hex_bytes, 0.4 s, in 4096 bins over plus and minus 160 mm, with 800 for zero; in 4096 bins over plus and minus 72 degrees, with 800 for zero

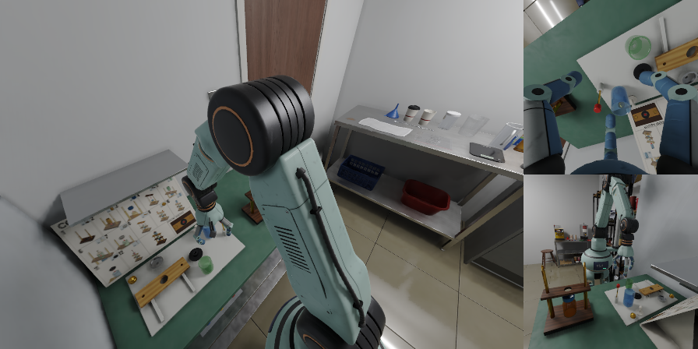R -180 594 376, 0 100 1, -99 -1 16, 92, tips 0 -54 147, 47 27 146, -47 27 146. Base. Camera 781, 0 64 77, 100 0 0

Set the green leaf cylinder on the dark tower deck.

ADC94AA9E8007FF69F5A5800800800800800800800800800800800800
